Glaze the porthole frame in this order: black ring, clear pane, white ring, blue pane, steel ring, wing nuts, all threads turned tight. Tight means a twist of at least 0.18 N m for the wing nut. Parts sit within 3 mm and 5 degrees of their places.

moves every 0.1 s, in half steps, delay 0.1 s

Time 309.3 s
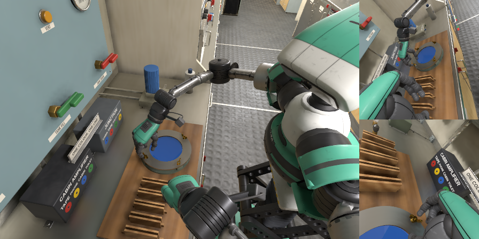C542 R477660382500600500426500433021t515522624i515572625m506543574r490540566l479539559e550615463 L511622312501600500535500406025t515473624i523433626m506432625r490460566l478461559e578595237

R503500528
R514498524
R523500519i500498500
R527500510
R528500500i501494500
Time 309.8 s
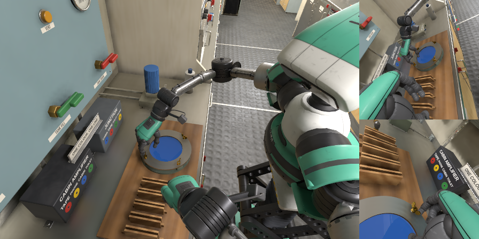C542 R479660388499600500426499433024t515521624i514577626m506543574r490540566l479539559e554615467 L511622312501600500535500406025t515473624i523433626m506432625r490460566l478461559e578595237

R528500488i501493500
R522500478i501492500
R515500467i502493499
R502500464i502494499e481496481
R490502468
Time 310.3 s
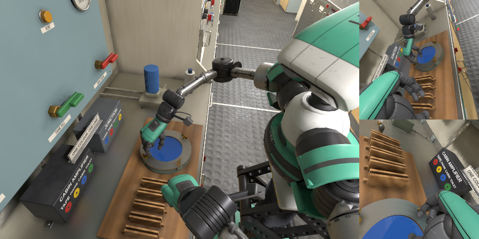C542 R483660384499600500425499433019t515521624i515568625m506543574r490540566l479539559e555616468 L511622313501600500534500406025t515473624i523433626m506432625r490460566l478461559e578595237

R478500478
R472502489i500504501
R471500501i499506501
R473500514i499508501
R480500524i499507501
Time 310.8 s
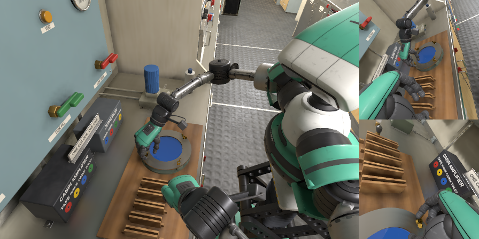C542 R478661381500600500426500433019t515522624i516567625m506543574r490540566l479539559e550615463 L511622312501600500535500406025t515473624i523433626m506432625r490460566l478461559e578595237

R488500531i498507501
R501500532
R513500529
R522500522i499498500
R529500513i500496499
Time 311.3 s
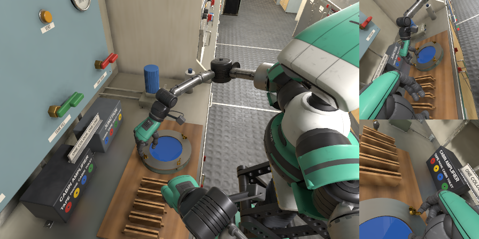C542 R478660387499600499426499433024t515522624i515578626m506543574r490540566l479539559e553615465 L511622312501600500535500406025t515473624i523433626m506432625r490460566l478461559e578595237

R531500500i500494499
R528500488i501492499
R520500476i501491499
R517500466i502491499
R504500465i502493500
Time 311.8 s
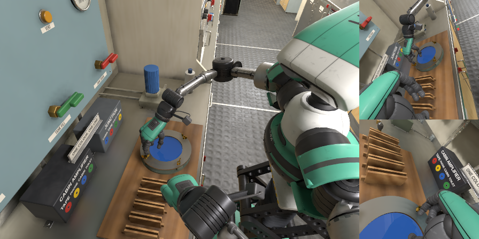C542 R482661387499600500425499434023t515521624i514575625m506543574r490540566l479539559e555615468 L510622313501600500534500406025t515473624i523433626m506432625r490460566l478461559e578595237

R495500465i502495500
R481502476
R471502487i500504501e480494479
R469502503i499506501
R473500514i499507501
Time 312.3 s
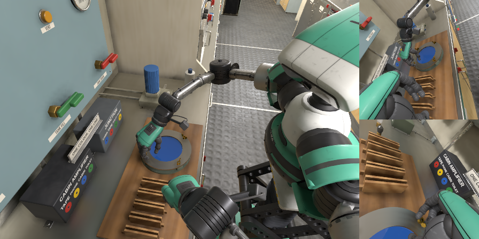C542 R480661380500600500426500433018t515521624i516565624m506543574r490540566l479539559e551616463 L511622312501600500535500406025t515473624i523433626m506432625r490460566l478461559e578595237

R481500523i499507501
R488500531i498507501
R500500535i498505500
R511500530
R522500522
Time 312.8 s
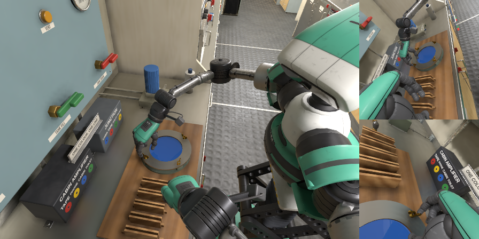C542 R477661386500600500426499433024t515522624i515577626m506543574r490540566l479539559e552615464 L511622312501600500535500406025t515473624i523433626m506432625r490460566l478461559e578595237

R530500510i499496500
R529500499i500494500
R528500488i501492500
R522500478i502491499
R517502466i502491499
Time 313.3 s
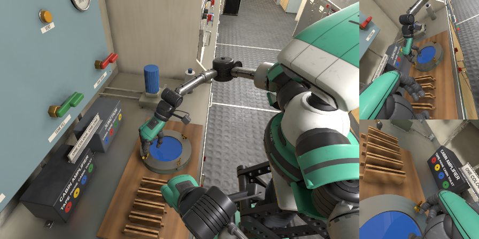C542 R482661387499600500425499434024t515521624i513577626m506543574r490540566l479539559e555615468 L510622313501600500534500406025t515473624i523433626m506432625r490460566l478461559e578595237

R503500463i502492499
R493500465
R479500477
R472502489i500503501
R471502501i500506501
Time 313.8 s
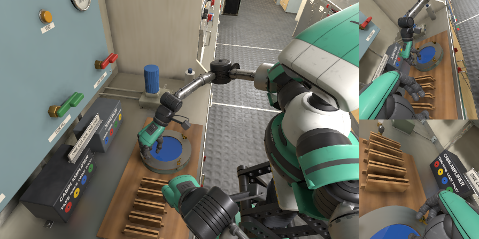C542 R481661381500600500426500433017t515521624i516564624m506543574r490540566l479539559e552616464 L511622312501600500535500406025t515473624i523433626m506432625r490460566l478461559e578595237

R472502512i499508501
R480500524i499509501e500490504
R489500532i498508501
R500500535i498505501
R513500529
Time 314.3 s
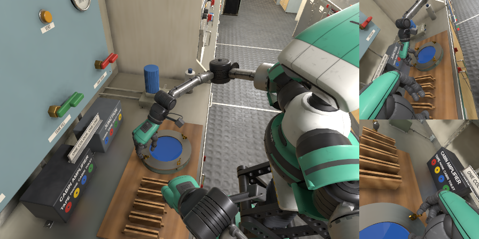C542 R476661383500600500426500433022t515522624i516574625m506543574r490540566l479539559e551615463 L511622312501600500535500406025t515473624i523433626m506432625r490460566l478461559e578595237

R522500522
R528500511i499496500
R529500499i500494499
R528500488i501492499
R523500477i502491499
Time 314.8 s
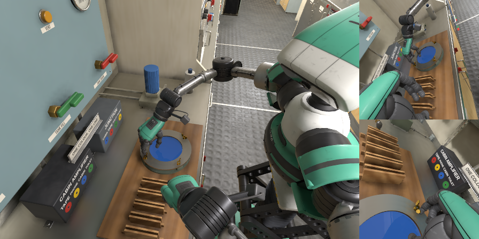C542 R481661388499600500425499433025t515521624i513578626m506543574r490540566l479539559e555615468 L510622312501600500535500406025t515473624i523433626m506432625r490460566l478461559e578595237

R515500467i502491499
R503500463i502493499
R493500465i502495500
R479500477
R474500488i500503501
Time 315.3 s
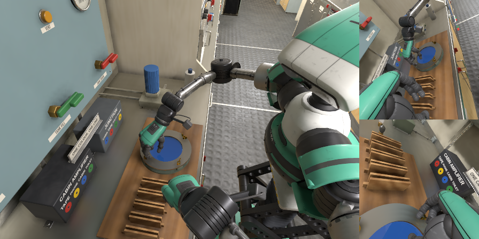C542 R483661382499600500426499433018t515521624i516566624m506543574r490540566l479539559e553616465 L511622312501600500535500406025t515473624i523433626m506432625r490460566l478461559e578595237

R481502495i499506501
Ri499507501
Ri498508501
Ri498507501
R498498501i499506501
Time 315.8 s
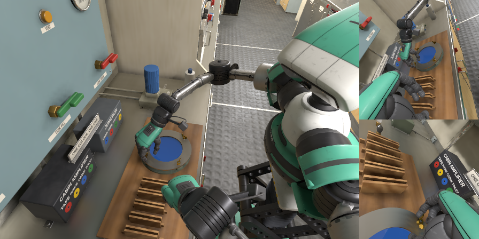C542 R479661380500600500426499433020t515522624i515570625m506543574r490540566l479539559e551616463 L511622312501600500535500406025t515473624i523433626m506432625r490460566l478461559e578595237

Ri499505500
R495500503
R491500505
R489500509
R489500509i499501500
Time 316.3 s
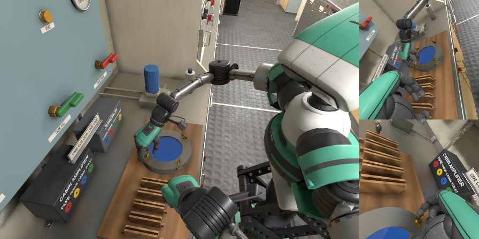C542 R478661381500600500426500433022t515522624i515574625m506543574r490540566l479539559e551616463 L511622312501600500535500406025t515473624i523433626m506432625r490460566l478461559e578595237

R492500510
R492500510i499500500
R493500511
R495500515
R498500515i499499500
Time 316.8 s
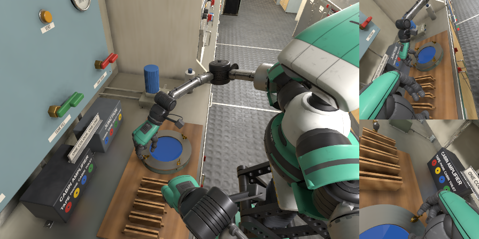C542 R476661383500600500426499433022t515521624i515574625m506543574r490540566l479539559e551616463 L511622312501600500535500406025t515473624i523433626m506432625r490460566l478461559e578595237

R499500514
R503500512i500498500
R506500513i500497500
R506500513i500496500
R507502512i500495499
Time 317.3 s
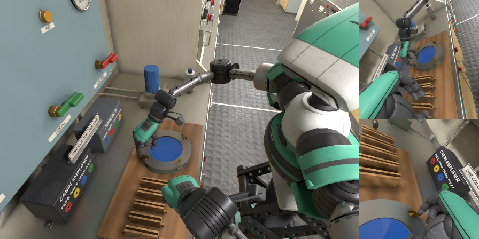C542 R476661386499600500426499433023t515521624i515576626m506543574r490540566l479539559e552616464 L511622312501600500535500406025t515473624i523433626m506432625r490460566l478461559e578595237

R509502511i500494499
R512502509i500493499
R514500508i500492499
R516500507
R516500504i501491499
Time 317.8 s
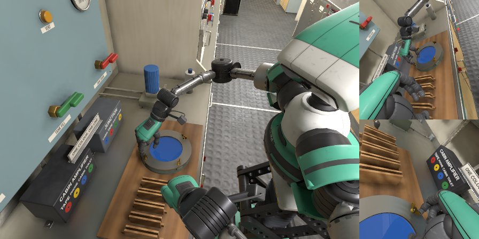C542 R478661387499600500426499433023t515521624i514576626m506543574r490540566l479539559e554616466 L511622312501600500535500406025t515473624i523433626m506432625r490460566l478461559e578595237

R517500501i501490499e504492507
R518502499i502489499
R503498501500500500500
Ri502487498
Ri502488498
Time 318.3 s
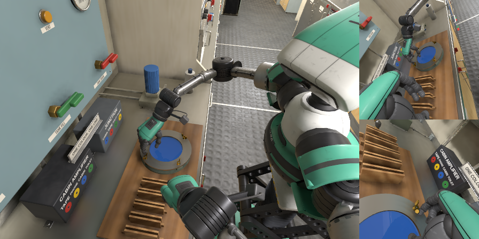C542 R479661388499600500425499433021t515521624i515572626m506543574r490540566l479539559e555615468 L510622312501600500534500406025t515473624i523433626m506432625r490460566l478461559e578595237

R503500498
Ri502493499
Ri501496499
Ri501498499
R506484499i501499500
R505462501i501500500
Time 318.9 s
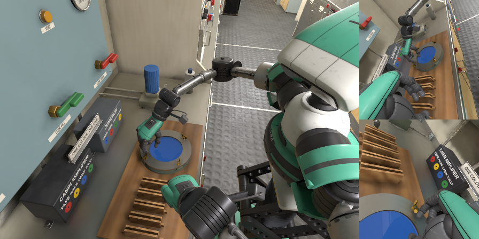C542 R479661388499600500425499434019t515521624i515568624m506543574r490540566l479539559e555615468 L511622312501600500534500406025t515473624i523433626m506432625r490460566l478461559e578595237

R508454525
R514470566i499504501
R517488595i498505501
R517498602501498497500i499504501
R516502584
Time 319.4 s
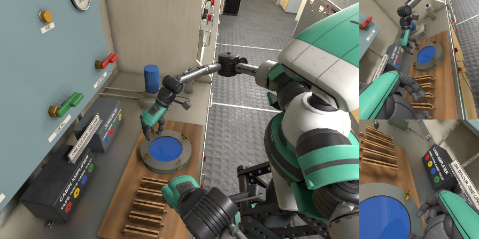C542 R482654402499600500426499433021t515522624i515571625m506543574r490540566l479539559e561612474 L511622312501600500535500406025t515473624i523433626m506432625r490460566l478461559e578595237

R510508559501500497500
R507508531
hold
R501500502
hold
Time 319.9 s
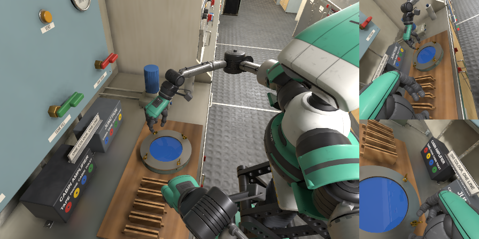C542 R484655413500600500426500433021t515522624i515572626m506543574r490540566l479539559e569612480 L511622312501600500535500406025t515473624i523433626m506432625r490460566l478461559e578595237

hold
R498510501
R497520502
R495526503
R494522506
R490514511
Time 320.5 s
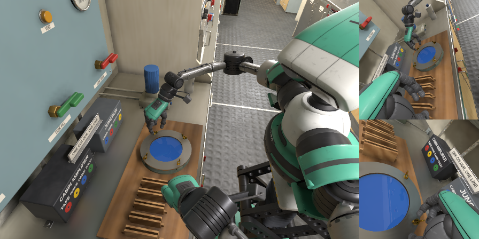C542 R483659413500600500426500433021t515522624i515572626m506543574r490540566l479539559e569613480 L511622312501600500535500406025t515473624i523433626m506432625r490460566l478461559e578595237

R487506517
R491500524
R500500528
R510500529
R519500524i499498499
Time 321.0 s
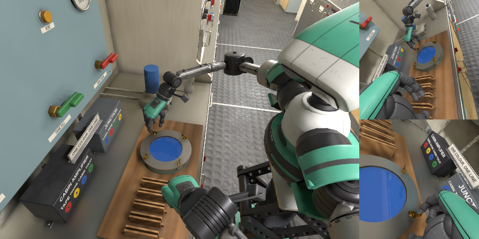C542 R482660418500600500426500433022t515522624i516575626m506543574r490540566l479539559e569613480 L511622312501600500535500406025t515473624i523433626m506432625r490460566l478461559e578595237

R527500514i499496499
R532500502
R529500490i500493499
R525500480499500498500i501493499
R516500469i501492499e495494499
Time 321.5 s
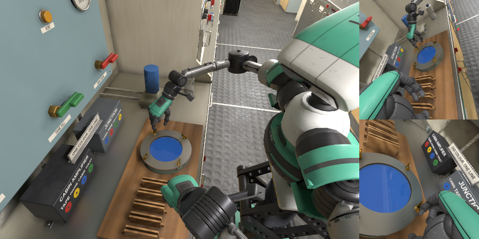C542 R487660420500600500425500433023t515521624i514576625m506543574r490540566l479539559e575613483 L510622312501600500535500406025t515473624i523433626m506432625r490460566l478461559e578595237

R505500466i501494499
R494500466i501496500
R482502474i501501501
R473502486i500504501
R472502496i500506501
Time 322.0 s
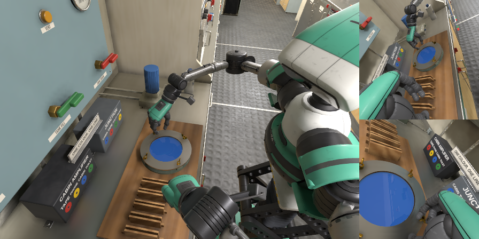C542 R486660413501600499426500433017t515521624i516565624m506543574r490540566l479539559e571612481 L511622312501600500534500406025t515473624i523433626m506432625r490460566l478461559e578595237

R473502509i499508501
R477500521i499508501
R487500529i499507501
R498500532i499505501
R511500530
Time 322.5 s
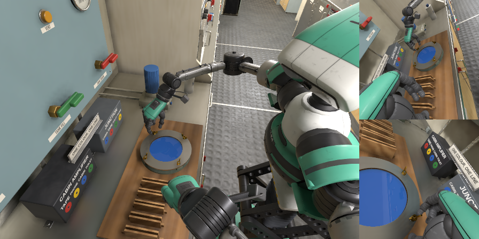C542 R481661415501600499426500433022t515522624i516573625m506543574r490540566l479539559e568613479 L511622312501600500535500406025t515473624i523433626m506432625r490460566l478461559e578595237

R520500525i499500500
R527500514i499497500
R530500503i499494499
R529500490i500492499
R525500480i501490499
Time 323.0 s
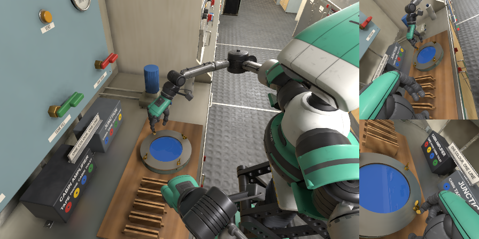C542 R486661420500600500426500433025t515521624i513579626m506543574r490540566l479539559e574612483 L510622312501600500535500406025t515473624i523433626m506432625r490460566l478461559e578595237

R518500468i502491499
R509502462i501493499
R495502465i501494500
R483502473i501500500
R475502485i501503501
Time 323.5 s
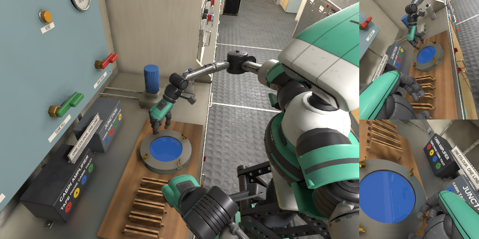C542 R488661414500600500425500433018t515521624i515565624m506543574r490540566l479539559e573613482 L511622312501600500534500406025t515473624i523433626m506432625r490460566l478461559e578595237

R472502496i500506501
R473500509i499508501
R477500521i499508501
R486500527i499507501
R496500533i498505501
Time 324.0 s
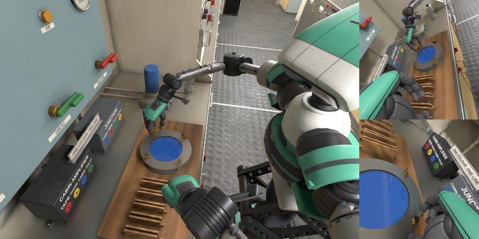C542 R482661415501600499426500433021t515522624i516572625m506543574r490540566l479539559e568614479 L511622312501600500535500406025t515473624i523433626m506432625r490460566l478461559e578595237

R510500532
R520500525
R527500514i499497500e524488516
R530500503i500495499
R530500491i501493499
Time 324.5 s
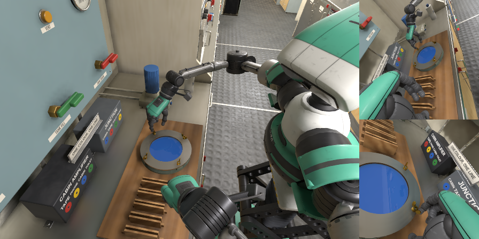C542 R485661420500600499426500433025t515521624i514579626m506543574r490540566l479539559e573613482 L511622312501600500535500406025t515473624i523433626m506432625r490460566l478461559e578595237

R525500480i501492499
R517500471i502492499
R508500463i502494499
R495500465i502495500
R484502470
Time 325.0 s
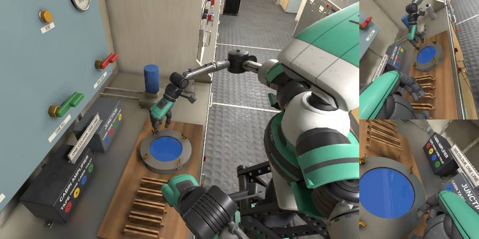C542 R488661417500600500425500434020t515521624i515569624m506543574r490540566l479539559e574612483 L511622313501600500534500406025t515473624i523433626m506432625r490460566l478461559e578595237

R475502485i500503501
R471502494i499505501
R473500509i499507501
R476500519i499508501
R487500529
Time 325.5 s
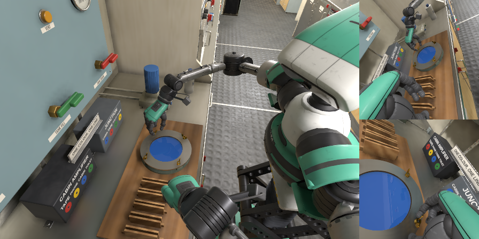C542 R483661413501600499426500433019t515522624i516568625m506543574r490540566l479539559e569614479 L511622312501600500535500406025t515473624i523433626m506432625r490460566l478461559e578595237

R496500533i498505500
R509500530
R517500525
R525500515i499497500
R531500505i500495500
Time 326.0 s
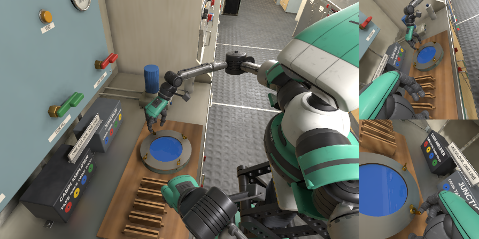C542 R483661420500600499426500433024t515522624i514579626m506543574r490540566l479539559e571613481 L511622312501600500535500406025t515473624i523433626m506432625r490460566l478461559e578595237

R531500493i500493500
R526500482i501491499
R519502470i502490499
R511502463i502492499
R497500464i502493500
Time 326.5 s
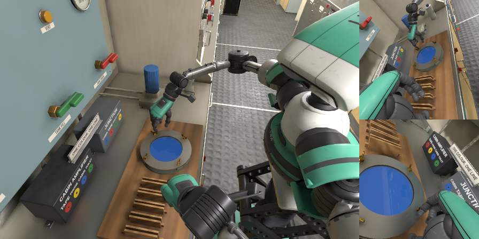C542 R488661418500600500425500434021t515521624i514572625m506543574r490540566l479539559e575613483 L510622313501600500534500406025t515473624i523433626m506432625r490460566l478461559e578595237

R489500470
R487502482i500502501e480496491
Ri500505501
Ri499507501
Ri499508501
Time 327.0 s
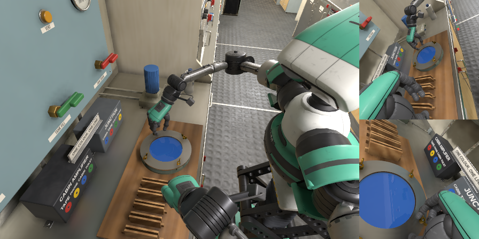C542 R487661413501600500426500433018t515522624i516565625m506543574r490540566l479539559e571613481 L511622312501600500535500406025t515473624i523433626m506432625r490460566l478461559e578595237

Ri499508501
Ri499508500
R493500500i499507500
R488500500
R487500501i499504500
